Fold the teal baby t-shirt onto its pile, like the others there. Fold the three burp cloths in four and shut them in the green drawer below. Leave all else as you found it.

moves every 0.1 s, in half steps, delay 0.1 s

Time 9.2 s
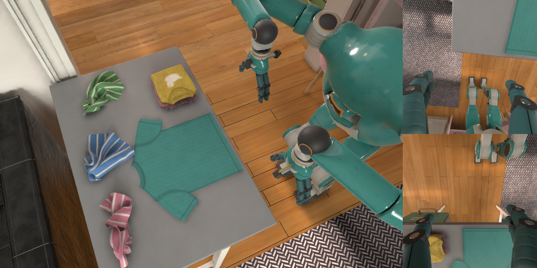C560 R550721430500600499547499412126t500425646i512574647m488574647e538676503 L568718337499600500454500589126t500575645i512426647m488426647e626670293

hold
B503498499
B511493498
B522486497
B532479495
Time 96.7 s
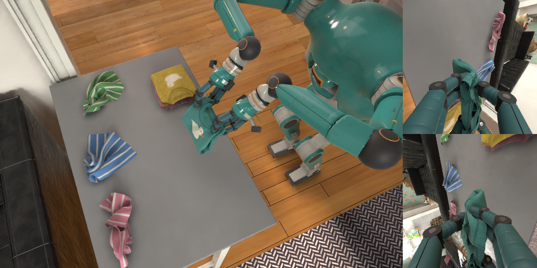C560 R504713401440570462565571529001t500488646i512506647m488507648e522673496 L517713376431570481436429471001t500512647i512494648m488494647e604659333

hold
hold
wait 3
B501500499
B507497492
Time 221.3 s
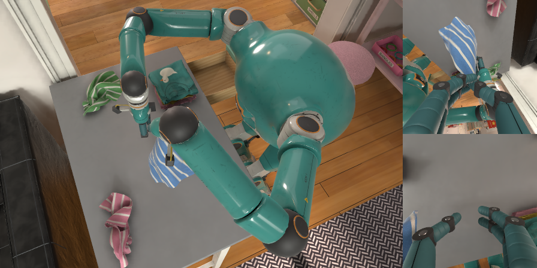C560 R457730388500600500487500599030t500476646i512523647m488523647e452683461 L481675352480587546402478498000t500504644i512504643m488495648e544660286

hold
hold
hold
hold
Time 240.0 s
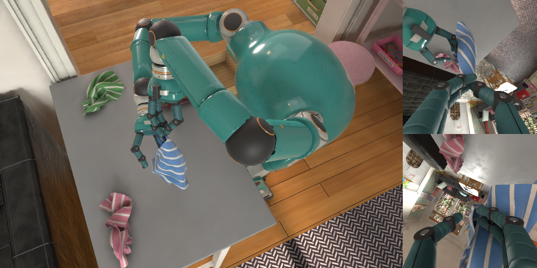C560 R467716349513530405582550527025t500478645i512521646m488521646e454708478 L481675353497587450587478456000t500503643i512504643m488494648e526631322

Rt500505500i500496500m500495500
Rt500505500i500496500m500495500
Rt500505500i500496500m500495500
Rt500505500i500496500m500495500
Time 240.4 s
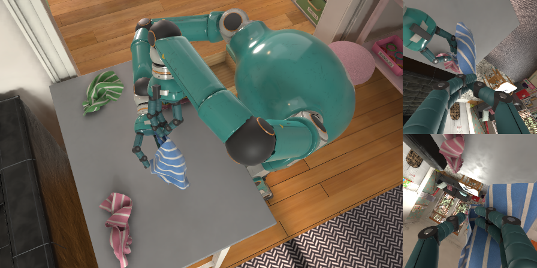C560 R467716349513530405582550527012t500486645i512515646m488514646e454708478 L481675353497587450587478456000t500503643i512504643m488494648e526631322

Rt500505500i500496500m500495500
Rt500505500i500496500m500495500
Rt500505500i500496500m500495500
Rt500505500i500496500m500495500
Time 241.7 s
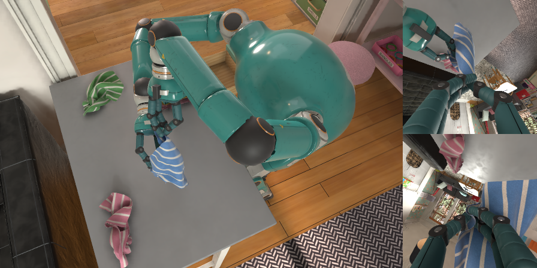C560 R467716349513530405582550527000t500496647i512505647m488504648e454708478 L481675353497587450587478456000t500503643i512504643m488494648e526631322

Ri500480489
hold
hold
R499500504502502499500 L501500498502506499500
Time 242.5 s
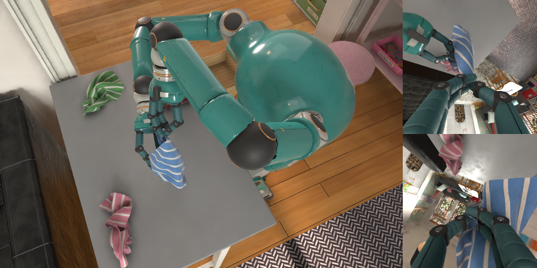C560 R466715352512536408585544528000t500497646i512502646m488504648e454705480 L481676352493590457579478442000t500503643i512504643m488494648e528633318

R494490523518506488500 L505506495514534493500
R494490523520506487500 L505508495515534491500
R494488521520506487500 L505506495515534491500
R498488522518506488500 L505506495515536491500
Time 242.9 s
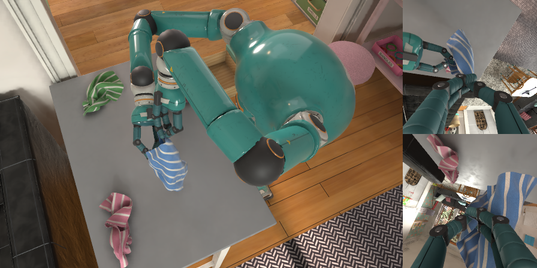C560 R465713357512546412590533529000t500497646i512501645m488504647e453699481 L482677351489594467563481424000t500503643i512504643m488494648e531636311

R498488524518506488500 L505506495515536491500
R498490524518506486500i500484491 L505508495517534492500
R498490522520506487500 L505508495517534492500e516518471
R498488522520506487500 L505508495515534491500e515516475
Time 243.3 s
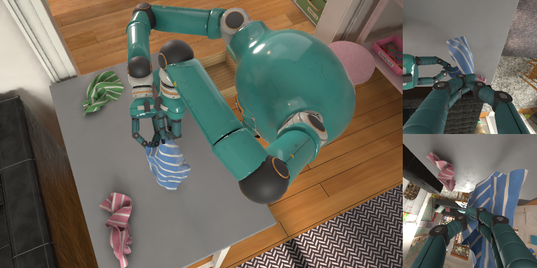C560 R465711362513556418594520529000t500498645i512501645m488504647e453693483 L483679351488598481540488409000t500503643i512504643m488494648e533641304

R498488522518506488500 L505508497514534493500e512518478
R500488523518506488500 L504508499514536493500
R501488521520506487500 L505508497515536491500
R501486521520504489500 L505508497517534492500
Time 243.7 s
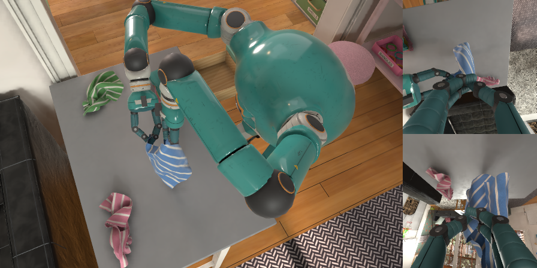C560 R465708368515567427596506526000t500498645i512501645m488504647e453688482 L485681350491599496511497401000t500503643i512504643m488494648e535645299

R503488521519504491500 L507510498517534492500
R503488521519500497500 L506508500512536493500
R505486522522496504500 L506508500508536494500
R505486520523496508500t500525484 L506510500503536497500e502508494
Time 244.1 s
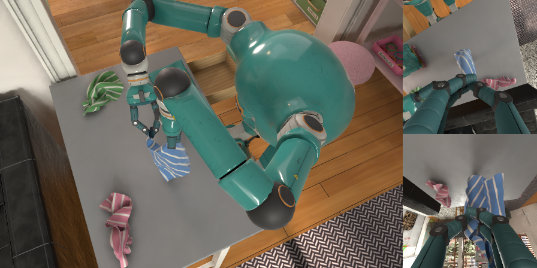C560 R465706372517575436597500526000t500498645i512501645m488504647e453682481 L486682350496600507488506401000t500503643i512504643m488494648e536650296

R507486520523496508500e502460486 L506510500500538500500
R509486521523496508500 L508510502498540501500
R510484523523494508500 L510510503498538501500
R510486523521494508500 L510512503496538499500
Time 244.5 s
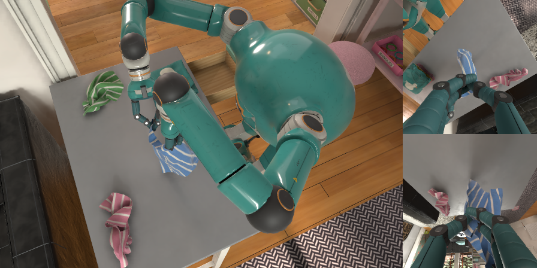C560 R467703377514585450596501529000t500498645i512501645m488504647e454675477 L487684351498600507460506408000t500503643i512504643m488494648e536651295

R510484523521496508500 L510510503496538499500
R513484522523496508500 L511510505498538501500
R515484523523494508500 L514510504498538501500
R517484523523494508500 L514510504498538499500
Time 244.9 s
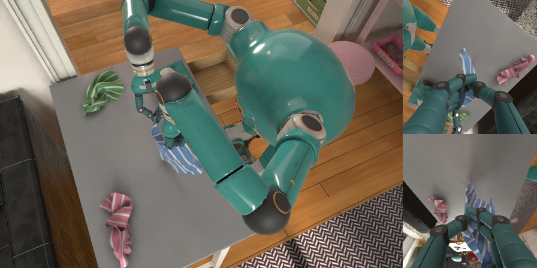C560 R470700382511593464594502533000t500498645i512501645m488504648e455668473 L490687351499600505436503423000t500503643i512504643m488494648e535653295

R517482523521496506500 L513512506498540499500e501504498
R517484523521496506500 L513512506498538501500
R519484524523496508500 L513510506498538501500
R519482524523496508500 L513512506498538499500
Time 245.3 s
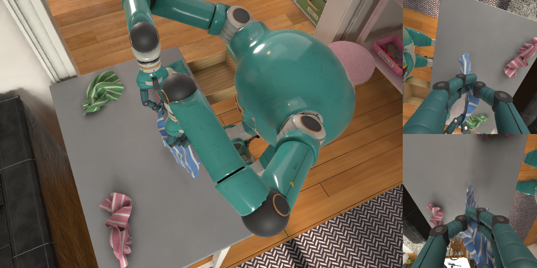C560 R473697388507598479593501536000t500498645i512501645m488504648e456662469 L493689352500600503417502444000t500503643i512504643m488494648e534654294

R519482522523494508500 L515512506498538499500
R519484522521494508500 L513510506498536501500
R518486519517496507500 L511510505498532501500
R513490514514498504500 L509508504498522499500e499498502
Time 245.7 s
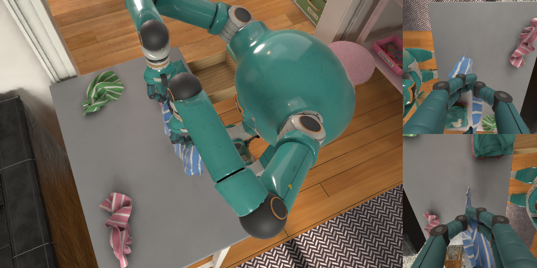C560 R477693394501600496592501540000t500498645i512501645m488504648e459657464 L496692354500600501404500471000t500503643i512504643m488494648e533656294

R508494508510498503500 L506504502498514499500
R503496503 L502502501
L502500501500502500500
R500500500
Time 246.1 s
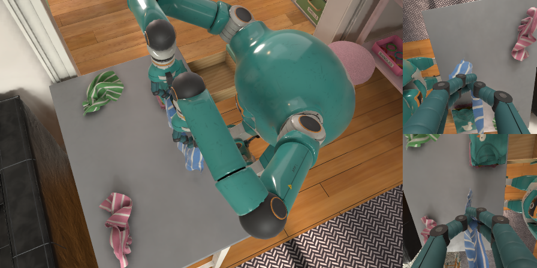C560 R478692395500600500591500541000t500498645i512501645m488504648e459656463 L496692354500600500403500478000t500503643i512504643m488494648e534656294

L500500500
hold
hold
hold
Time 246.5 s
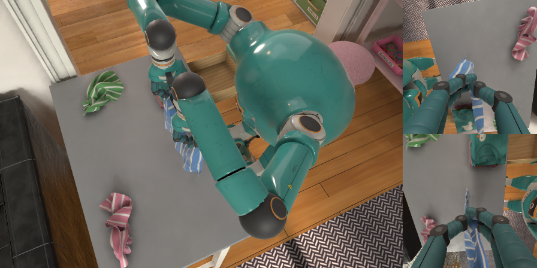C560 R479692395500600500591500541000t500498645i512501645m488504648e459656463 L497692354500600500403500478000t500503643i512504643m488494648e534656294

hold
hold
hold
hold
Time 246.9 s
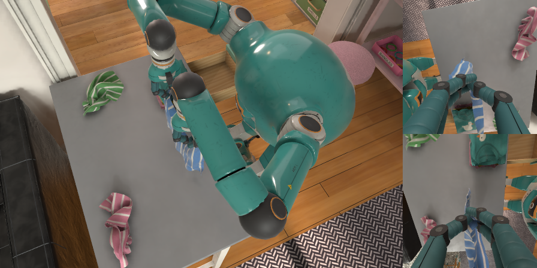C560 R479692395500600500591500541000t500498645i512501645m488504648e459656463 L497692354500600500403500478000t500503643i512504643m488494648e534656294

hold
hold
hold
hold
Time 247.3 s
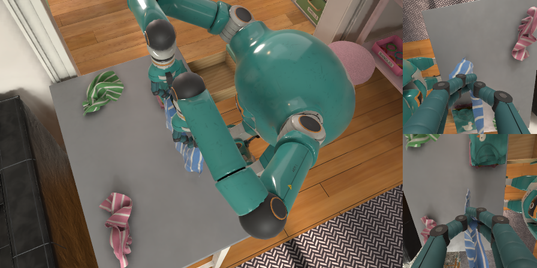C560 R479692395500600500591500541000t500498645i512501645m488504648e459656463 L497692354500600500403500478000t500503643i512504643m488494648e534656294

hold
hold
hold
hold
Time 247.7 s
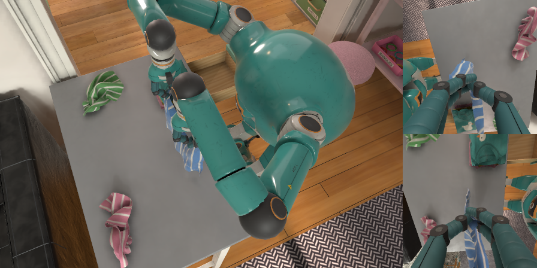C560 R479692395500600500591500541000t500498645i512501645m488504648e459656463 L497692354500600500403500478000t500503643i512504643m488494648e534656294

hold
hold
hold
hold
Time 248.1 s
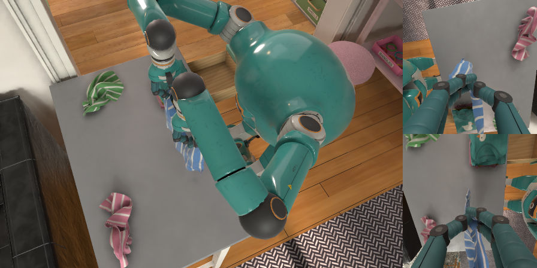C560 R479692395500600500591500541000t500498645i512501645m488504648e459656463 L497692354500600500403500478000t500503643i512504643m488494648e534656294

hold
hold
hold
hold
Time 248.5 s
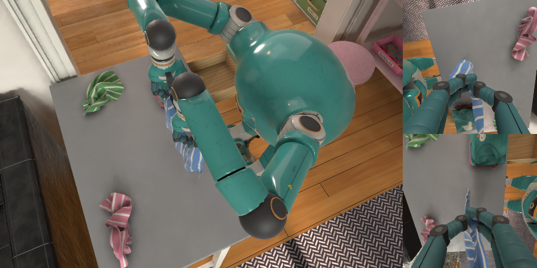C560 R479692395500600500591500541000t500498645i512501645m488504648e459656463 L497692354500600500403500478000t500503643i512504643m488494648e534656294

hold
hold
R503502503 L504502501500506500500
R509506506 L510504503500514500500
R514508508 L515508504500522500500
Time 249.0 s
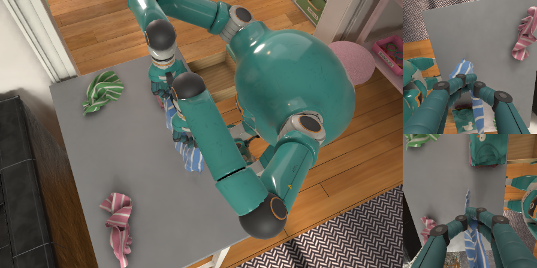C560 R479692395500600500591500541000t500498645i512501645m488504648e459656464 L497693354500600500402500481000t500503643i512504643m488494648e534656294

R520510511 L521510506500530500500
R521512514 L525512507500536500500
R523512514 L525514507500536500500
R523512514 L525514507502536501500e510502494
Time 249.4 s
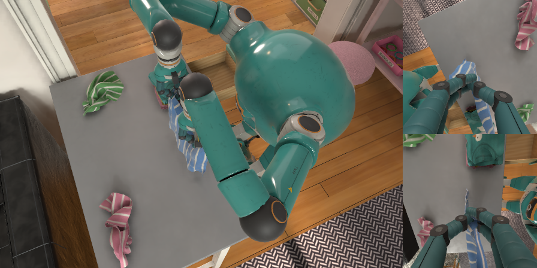C560 R483695398500600500591500541000t500498645i512501645m488504648e459656465 L502695355500600500400500504000t500503643i512504643m488495648e534658292

R521512514 L525512507502536499500e508504494
R519512513501500498500 L525510507501534498500e503506495
R518512511 L521510506500530500500
R514508508 L515508504500524500500
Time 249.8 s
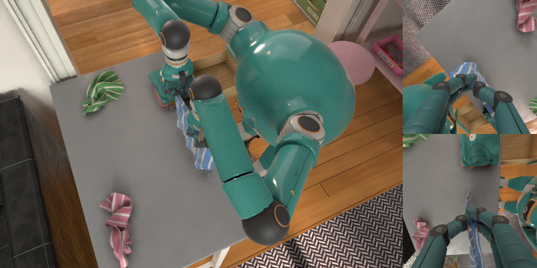C560 R488698401501600500591499541000t500498645i512501645m488504648e459657467 L507698357500600500405500531000t500503643i512504643m488495648e536659291

R509504506 L510506503500514500500
R503502503 L506502502500506500500
L502500501
hold
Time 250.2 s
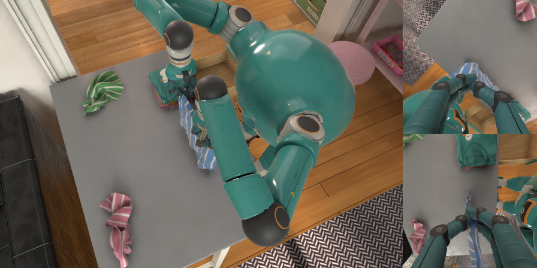C560 R489698402501600500591499541000t500498645i512501645m488504648e459657467 L509698357500600500407500538000t500503643i512504643m488495648e536659291

hold
hold
hold
hold
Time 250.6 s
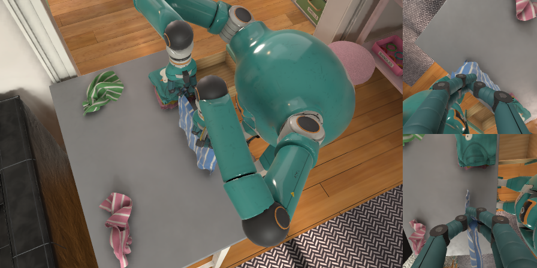C560 R489698401501600500591499541000t500498645i512501645m488504648e459657467 L509699357500600500407500537000t500503643i512504643m488495648e536659291

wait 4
R496508499 L495508497
R489516495e499502502 L489516495
R480526491 L480526491
R472530488 L472532488
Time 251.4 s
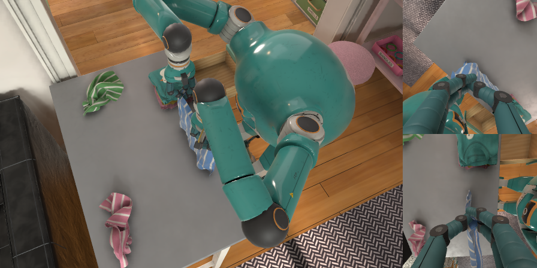C560 R487701400501600500591499541000t500498645i512501645m488504648e458658467 L506702356500600500407500537000t500503643i512504643m488495648e535661290

R466534487 L467534485
R463532484 L463532484
R461532482 L461532482
R460530481 L460530481e497512497
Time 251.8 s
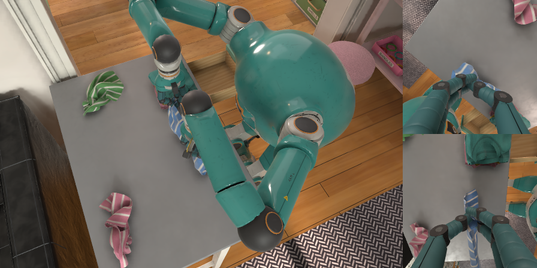C560 R479708397501600500591499541000t500498645i512501645m488504648e456663466 L499709353500600500407500537000t500503643i512504643m488495648e533666289

R457528482499500502500 L460528481
R457528482 L457526482
R459528483 L457528482
R458528481 L458528481
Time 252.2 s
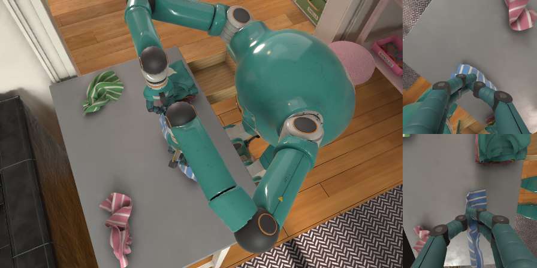C560 R470714393501600500591499541000t500498645i512501645m488504648e455667465 L490715349501600500407500537000t500503643i512504643m488495648e531670289

R458528481 L460528481
R460528481 L460528481
R459526483 L458528481
R457526482 L458526481
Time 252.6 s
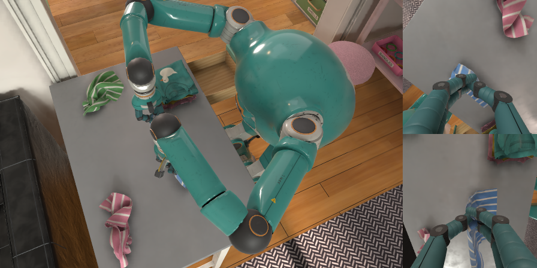C560 R460721389501600500591499541000t500498645i512501645m488504648e454672462 L480721344501600500407501537000t500503643i512504643m488495648e529674290

R458526481 L457526482
R458526481 L457526482
R457526482 L458526481e488506507
R457526482 L460526481e488506507
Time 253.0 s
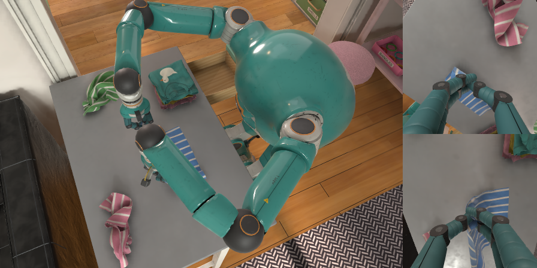C560 R452726385501600500591499541000t500498645i512501645m488504648e453675459 L472726340501600500407501537000t500503643i512504643m488495648e526677291

R461524483 L461522483
R465522484 L467522485
R474514487 L474514489
R483508493 L484510492
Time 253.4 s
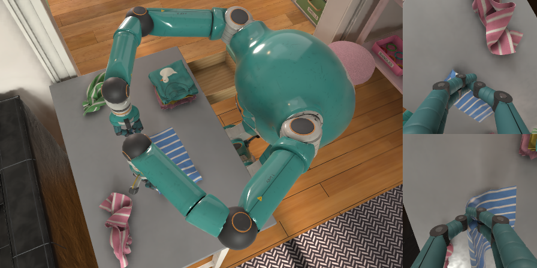C560 R445730382501600500591499541000t500498645i512501645m488504648e453678455 L464731337501600500407500537000t500503643i512504643m488495648e523679293

R493504496
hold
hold
hold
hold
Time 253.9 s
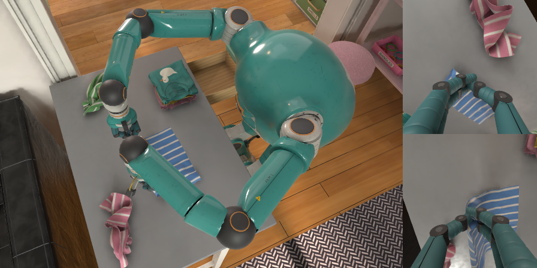C560 R444731381501600500591500541000t500498645i512501645m488504648e453679455 L463731337500600500407500537000t500503643i512504643m488495648e522679293

R507502506499500504500 L505502503499500502500
R514504510498500506500 L511504507
R523506514498498508500 L520506511499498504500
R529510516495498511500 L527508515499498504500
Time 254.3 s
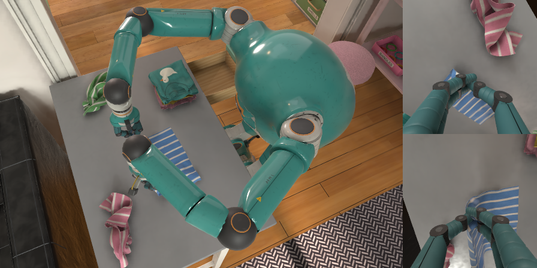C560 R446732383497600499591504541000t500498645i512501645m488504648e453678458 L466732338499600500407499537000t500503643i512504643m488495648e524680292

R532512519494498513500 L530510518499498504500
R534512521494498513500 L532510519497496505500
R532512519494498513500 L532510519497496505500
R532512519494498513500 L532512519498496506500
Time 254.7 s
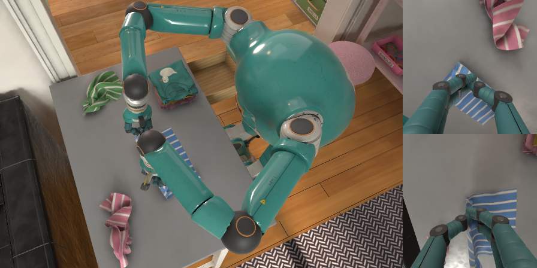C560 R453734387486599494589515542000t500498645i512501645m488504648e453678464 L472734342495600497406496535000t500502643i512504643m488495648e526680290

R530512518494498513500e501492519 L532512519498498506500
R528512518494498515500 L534512519498498506500
R527510515494498515500 L532512519498496506500
R527512515494498513500 L532512519497496505500e505494497
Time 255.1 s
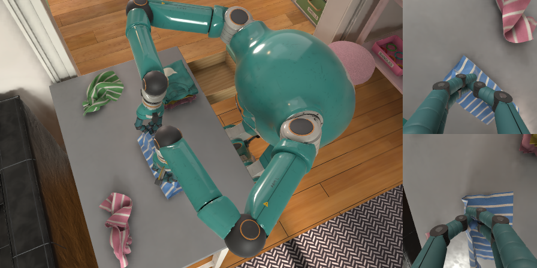C560 R459737390476596489587527542000t500498645i512501645m488504648e453677468 L479737346490599496406492533000t500502643i512504643m488495648e528681289

R527514515494498513500 L530516518497498505500
R526516517494498513500 L530518518498498506500
R526520517494498515500 L530520518498498506500
R525522517494498515500 L528520518498496506500
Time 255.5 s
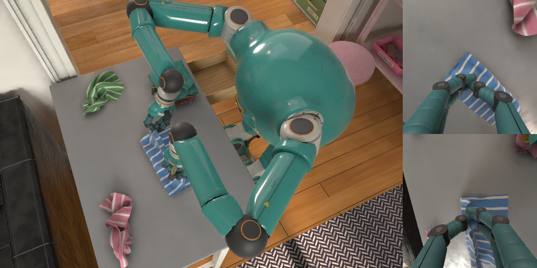C560 R464740394466593485583537542000t500499645i512501645m488504648e453679470 L485740350485599494406488531000t500502643i512504643m488495648e529681289

R525524515494498513500 L526524517498496506500
R523524514496498514500 L525526515497498505500
R523528514496498515500 L526528513496498507500
R522530512494498515500 L524528512498498508500
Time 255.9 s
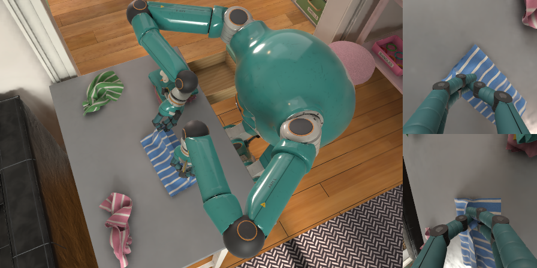C560 R469745397456588481577548542000t500499645i512501645m488504648e452683468 L491746354481598491406484529000t500502643i512504643m488495648e527684289

R520530509494500513500 L520528511498500506500
R516526508495500511500 L516526508499500504500
R513520506496500509500e498516485 L511520505
R507514504e502508486 L507514504498500501500
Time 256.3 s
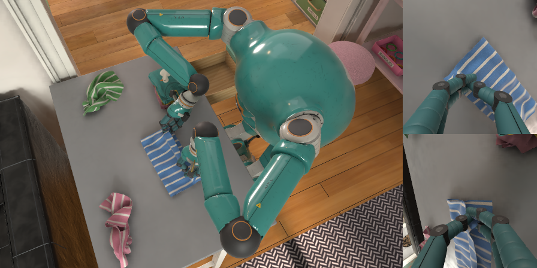C560 R473751399449583477573556540000t500499645i512501645m488504648e452688465 L494751355477597490406481529000t500502643i512504643m488495648e526687290

R504506501499500502500
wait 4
L500500500
R500500500
hold
hold
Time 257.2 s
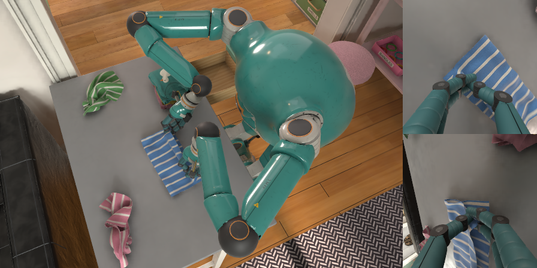C560 R473752399448582477572557540000t500499645i512501645m488504648e452688464 L494752356477597489406481529000t500502643i512504643m488495648e525688290

hold
hold
hold
hold
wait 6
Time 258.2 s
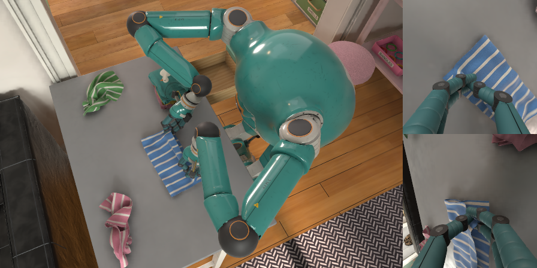C560 R473752399448582477572556540000t500499645i512501645m488504648e452688464 L494752356477597489406481529000t500502643i512504643m488495648e525688290

hold
R500500500499500502500
hold
hold
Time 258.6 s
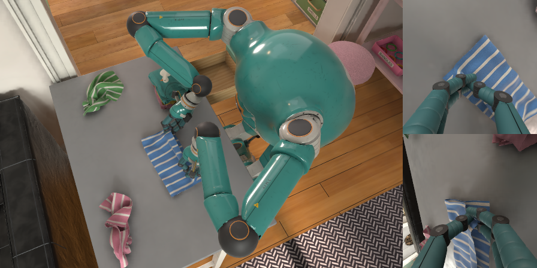C560 R473752399448582477572557540000t500499645i512501645m488504647e452688464 L494752356477597489406481529000t500502643i512504643m488495648e525688290

hold
hold
hold
hold
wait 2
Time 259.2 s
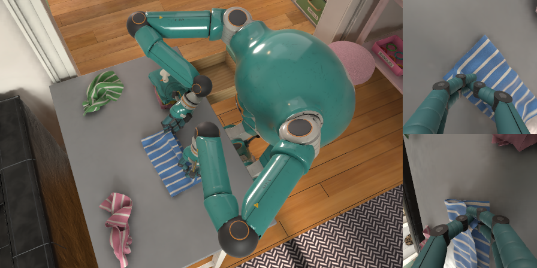C560 R473752399448582477572557540000t500500644i512502646m488504647e452688463 L494752356477597489406481529000t500502643i512504643m488495648e525688290

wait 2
R499500502501500498500t500522486i500483491m500479488 Lt500481488i500510494m500522488
R501500502501500496500t500511492i500492495m500489493 L502500499t500491493i500501498m500512492
R503498503503500495500t500491499i500509499m500506497 L505498497502500499500t500509500i500485502m500495497
R506496502503500495500t500482501i500514500m500517499 L507498498t500518502i500482503m500485499
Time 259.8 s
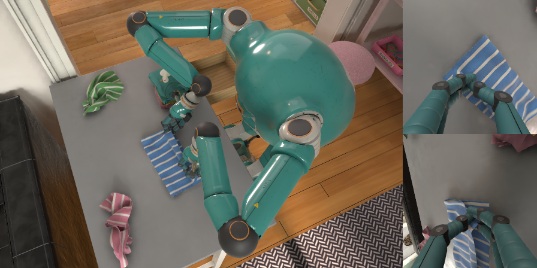C560 R473752399449583477573556540000t500500644i512503645m488504647e452688464 L495752356477597490406481529000t500503643i512502643m488494647e526688290

R505496503504500493500t500480502i500518502m500519500 L507498498501500496500t500522504i500477505m500483500
R505496503502500492500t500480502i500517502m500515501 L507496498i500483503
R505496503502500492500t500491501i500509501m500506500 L505496497501498498500t500506501m500494500
R506496502504500493500i500503500m500501500 L507496498501500496500m500499500
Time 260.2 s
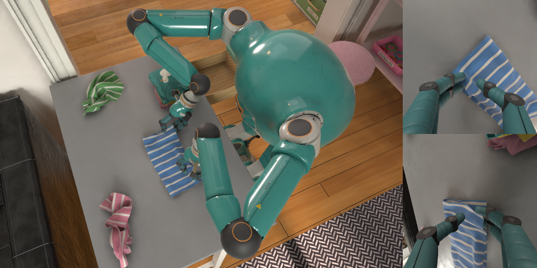C560 R475751400454587479576550541030t500476645i512523647m488523646e452687466 L496751355479597491406483529028t500524646i512479646m488478647e527687289

R504496501504500493500t500501500m500499500 L507496498
R503498503504500493500i500499500 L504498499502500499500
R503498503 L504498499
R504498501501500496500 L504498499501500498500
